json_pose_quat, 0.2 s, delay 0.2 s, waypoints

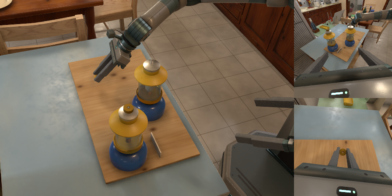R 798 -507 75, 59 -21 -78, -34 -94 0, 27. L 612 69 302, 35 -79 -51, -90 -44 7, 128. Camera 1146 358 929, -39 -57 -73, -85 52 5
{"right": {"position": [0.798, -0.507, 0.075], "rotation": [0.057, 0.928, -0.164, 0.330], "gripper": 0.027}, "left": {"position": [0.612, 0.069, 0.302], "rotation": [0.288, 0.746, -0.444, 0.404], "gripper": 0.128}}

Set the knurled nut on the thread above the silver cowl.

{"right": {"position": [0.750, -0.452, 0.163], "rotation": [0.045, 0.935, -0.125, 0.330], "gripper": 0.019}, "left": {"position": [0.611, 0.069, 0.303], "rotation": [0.288, 0.746, -0.444, 0.405]}}
